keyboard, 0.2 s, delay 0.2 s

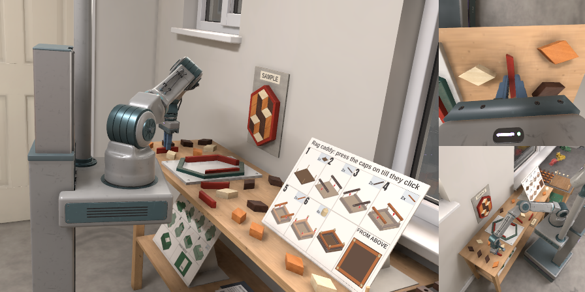R -182 555 1902, -1 100 0, -52 -1 85, 13. Base. Camera 585, 2 27 96, 100 -9 0

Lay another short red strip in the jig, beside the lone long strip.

> d11 r19 s24 e7 x6
